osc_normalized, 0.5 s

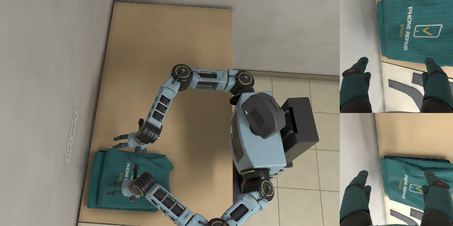R 580 -6 211, 42 -6 -91, -90 11 -42, 112, tips 19 -66 131, 19 66 131, -19 66 131, -19 -66 131. L 607 191 211, 42 -6 -91, -90 12 -42, 112, tips 18 66 131, 19 -66 131, -19 -66 131, -19 66 131. Base. Camera 453 444 1651, -4 -38 -92, -100 6 1

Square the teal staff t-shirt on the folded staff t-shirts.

[-0.004, -0.002, -0.078, 0.000, 0.000, 0.000, -1.00, 0.000, 0.000, 0.000, 0.000, 0.000, 0.000, 0.000, 0.000, 0.000, 0.000, 0.000, 0.000, 0.004, -0.001, -0.079, 0.000, 0.000, 0.000, -0.99, 0.000, 0.000, 0.000, 0.000, 0.000, 0.000, 0.000, 0.000, 0.000, 0.000, 0.000, 0.000, 0.000, 0.000, 0.000]
